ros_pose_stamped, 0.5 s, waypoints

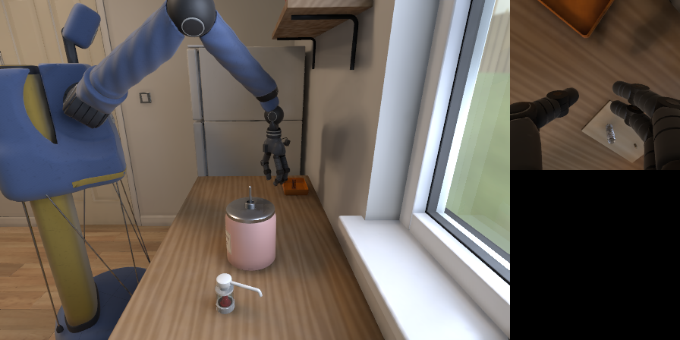R 686 -532 113, 0 0 -100, 4 -100 0, 46, tips 0 -34 176, 15 33 178, -15 34 178. Base. Camera 55 -1435 548, 48 81 -34, 86 -52 -1
pose: {position: {x: 0.6858, y: -0.5318, z: 0.1126}, orientation: {x: 1.000, y: 0.020, z: 0.001, w: 0.001}}
gripper: {position: 0.0455}
thumb: {thumb_x: 0.0000, thumb_y: -0.0345, thumb_z: 0.1762}
index: {index_x: 0.0152, index_y: 0.0335, index_z: 0.1776}
middle: {middle_x: -0.0152, middle_y: 0.0336, middle_z: 0.1776}
base: {forward: 0.0000, left: 0.0000, turn_left: 0.000}

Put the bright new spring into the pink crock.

pose: {position: {x: 0.5602, y: -0.5825, z: 0.0987}, orientation: {x: 1.000, y: 0.020, z: -0.003, w: 0.001}}
gripper: {position: 0.0461}
thumb: {thumb_x: 0.0000, thumb_y: -0.0348, thumb_z: 0.1760}
index: {index_x: 0.0152, index_y: 0.0344, index_z: 0.1775}
middle: {middle_x: -0.0152, middle_y: 0.0342, middle_z: 0.1775}
base: {forward: -0.0001, left: 0.0000, turn_left: 0.000}
